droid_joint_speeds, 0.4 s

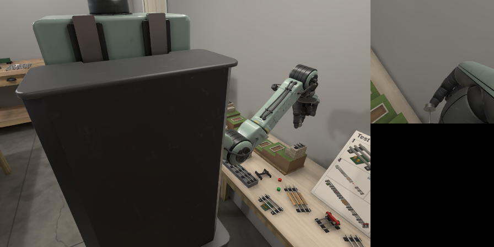R joints 89 50 82 7 -95 -17, 134 -733 241, -8 -4 -100, 33 -94 1, 24, tips 19 26 149, 20 85 150, 8 54 76, -13 52 68. Torso joints 634. Base. Camera -360 59 692, 78 -38 -50, -44 -90 -1

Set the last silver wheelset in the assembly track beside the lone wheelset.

[-0.42, -0.24, 0.55, -0.45, -0.31, 0.49, 0.92, 0.000, 0.000, 0.000, 0.000, 0.000, 0.000, 0.000, 0.000, 0.000, 0.000, 0.000, 0.000, 0.000, 0.000, 0.000, 0.000]
